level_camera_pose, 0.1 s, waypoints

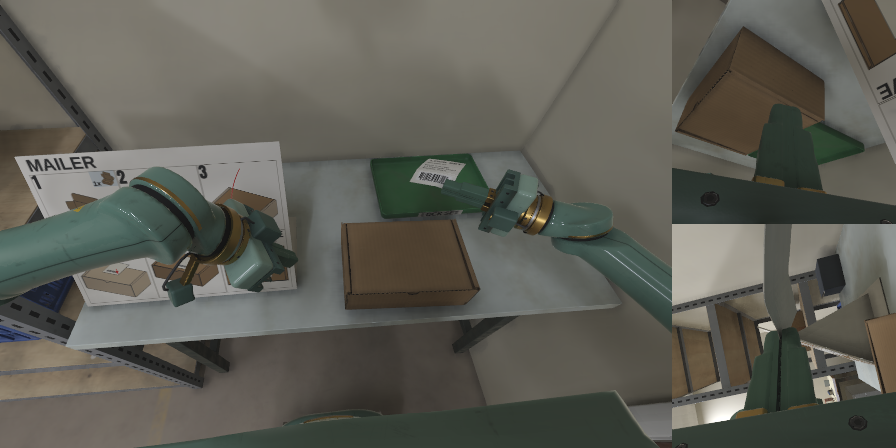R 205 390 363, -90 3 44, 2 100 -2, 0. L -75 399 224, 44 86 26, -49 -2 87, 0. Base. Camera 581, 0 81 59, 100 0 0
R551598341410503544502600498000 L481600306544586526451498587000 B500500500

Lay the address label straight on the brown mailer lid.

R551598341411503545502600499000 B491505462
